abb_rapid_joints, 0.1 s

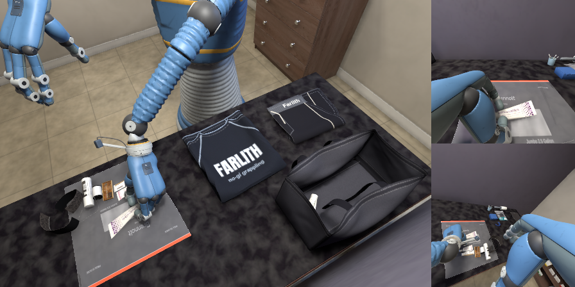R joints 136 19 44 91 100 48 -115, 787 -125 406, 0 0 -100, 100 0 0, 154, tips 26 -17 196, 37 167 199, 7 168 200, -22 168 194. L joints 84 -8 32 33 80 42 -41, 1006 82 9, 43 -28 -86, -53 -85 1, 7, tips 29 -50 176, 32 -96 178, 11 -70 112, -18 -65 99. Torso joints 272. Camera 1179 502 854, -52 -22 -83, -31 95 -6
T_ROB_R: MoveAbsJ [136.1,19.4,44.4,91.3,99.9,47.6,-115.4], vmax, fine, tool0;
T_ROB_R: g_MoveTo 153.6;
T_ROB_R: Set_thumb [26.3,-17.3,196.4];
T_ROB_R: Set_index [37.1,167.0,198.5];
T_ROB_R: Set_middle [7.0,167.9,199.6];
T_ROB_R: Set_ring [-22.1,168.4,193.7];
T_ROB_L: MoveAbsJ [84.3,-8.3,32.0,33.2,80.5,41.8,-40.7], vmax, fine, tool0;
T_ROB_L: g_MoveTo 6.7;
T_ROB_L: Set_thumb [29.3,-50.5,175.7];
T_ROB_L: Set_index [32.2,-96.2,178.0];
T_ROB_L: Set_middle [11.0,-69.9,112.0];
T_ROB_L: Set_ring [-18.5,-65.0,99.0];
Set_torso [272.4];

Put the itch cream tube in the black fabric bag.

T_ROB_L: MoveAbsJ [86.5,-7.7,32.3,35.6,80.6,42.4,-40.3], vmax, fine, tool0;
T_ROB_L: g_MoveTo 0.0;
T_ROB_L: Set_thumb [30.3,-53.7,174.6];
T_ROB_L: Set_index [33.2,-92.8,177.0];
T_ROB_L: Set_middle [11.0,-69.8,107.1];
T_ROB_L: Set_ring [-18.5,-66.0,95.1];
